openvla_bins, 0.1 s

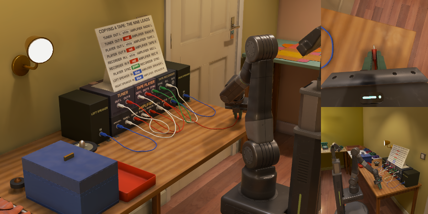R 378 43 2470, 15 64 75, 96 10 -28, 11. Base. Camera 1738, -1 -94 -35

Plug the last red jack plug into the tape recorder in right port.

123 118 125 128 120 125 1 128 128 128
